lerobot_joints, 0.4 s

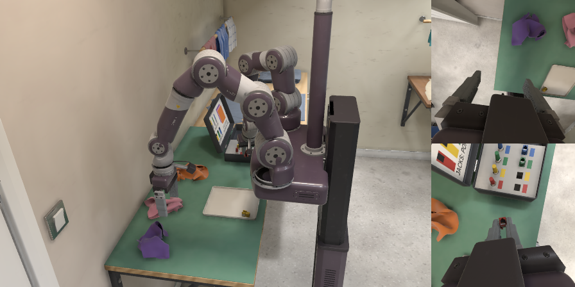R joints 37 7 86 92 25 -34 6, 254 -400 128, 20 -45 -87, -92 -39 -1, 16. L joints 14 18 21 112 0 29 -14, 391 268 291, 0 0 -100, 0 -100 0, 94. Torso joints 910. Base. Camera -45 1204 1040, 24 -85 -47, -97 -24 -6
{"right_j1.pos": 36.8, "right_j2.pos": 7.5, "right_j3.pos": 86.2, "right_j4.pos": 91.8, "right_j5.pos": 25.2, "right_j6.pos": -34.2, "right_j7.pos": 5.8, "right_grip.pos": 17, "left_j1.pos": 13.5, "left_j2.pos": 18.2, "left_j3.pos": 21.1, "left_j4.pos": 111.5, "left_j5.pos": 0.1, "left_j6.pos": 29.2, "left_j7.pos": -13.6, "left_grip.pos": 100, "t1.pos": 909.7, "forward.pos": 0.0, "left.pos": 0.0, "turn_left.pos": 0.0}

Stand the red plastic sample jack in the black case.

{"right_j1.pos": 35.3, "right_j2.pos": 17.7, "right_j3.pos": 83.0, "right_j4.pos": 86.4, "right_j5.pos": 39.7, "right_j6.pos": -46.2, "right_j7.pos": 6.4, "right_grip.pos": 11, "left_j1.pos": 13.5, "left_j2.pos": 18.4, "left_j3.pos": 20.2, "left_j4.pos": 112.0, "left_j5.pos": 0.0, "left_j6.pos": 29.4, "left_j7.pos": -13.5, "left_grip.pos": 100, "t1.pos": 907.5, "forward.pos": 0.0, "left.pos": 0.0, "turn_left.pos": 0.0}
